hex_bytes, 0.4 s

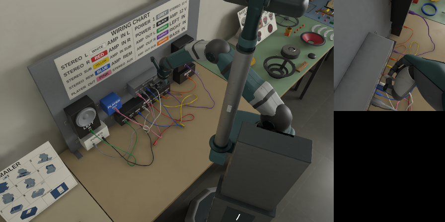R -88 1129 1109, -70 71 -12, 58 65 48, 0, tips 16 37 106, 19 57 108, 6 45 63. Base. Camera 1326, 0 77 64, 100 0 0

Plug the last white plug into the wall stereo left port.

8588088327FD7FB80AFFF7FD8107F98007F57F4800800800800800800
